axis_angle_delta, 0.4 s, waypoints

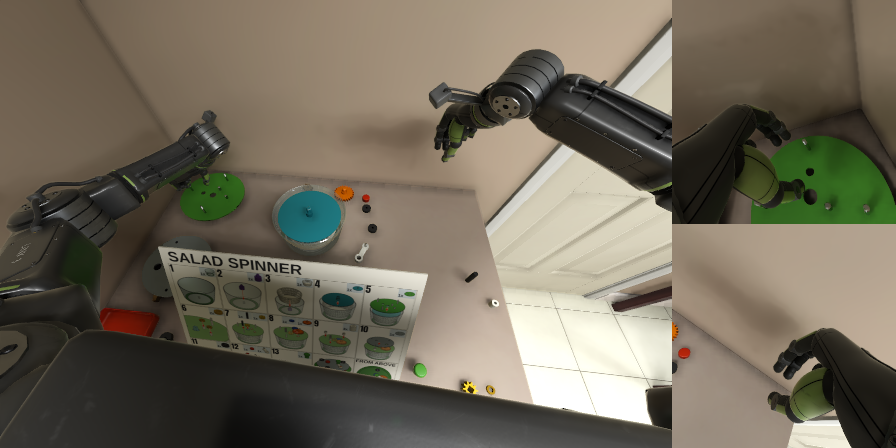R 574 -163 240, 0 0 -100, 99 10 0, 24, tips 15 27 125, 24 66 126, 6 66 125, -10 41 66, -21 39 60. L 534 503 74, 16 18 -97, 27 -95 -13, 52, tips 15 -13 124, 24 -80 125, 7 -80 125, -10 -40 66, -22 -39 60. Base. Head 9 56. Camera 95 11 610, 55 8 -83, 15 -99 0

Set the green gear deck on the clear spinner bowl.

right position: 0.0 0.0 0.1; rotation: -0.45 -0.50 0.74 0.4; gripper: 2.2; thumb: 0.0 0.0 0.0; index: 0.0 0.1 0.0; middle: 0.0 0.0 0.0; ring: 0.0 0.0 0.0; little: 0.0 0.0 0.0
left position: -0.1 0.0 -0.5; rotation: -0.20 0.19 -0.96 0.2; gripper: 5.2; thumb: 0.0 0.1 0.0; index: 0.0 0.0 0.0; ring: 0.0 0.0 -0.1; little: 0.1 0.0 -0.1
base: -0.1 0.0 0.0
head: 0.3 -0.1
